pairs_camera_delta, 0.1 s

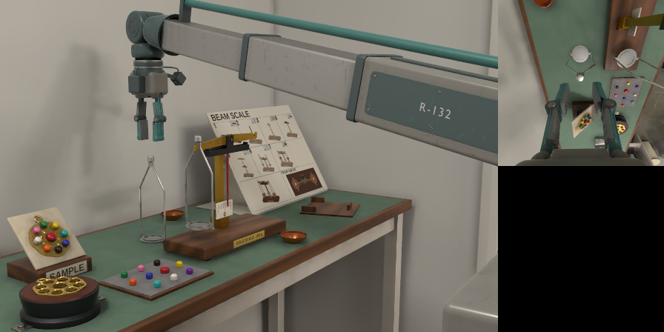R -217 -71 1332, 1 99 15, 81 9 -58, 35. Base. Camera 385, 0 -99 -16

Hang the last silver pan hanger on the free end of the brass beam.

position x=-2 y=+7 z=+2 rotation rx=+0.3 ry=+0.0 rz=+0.1 | base forward=+0 left=+0 turn_left=+0.0
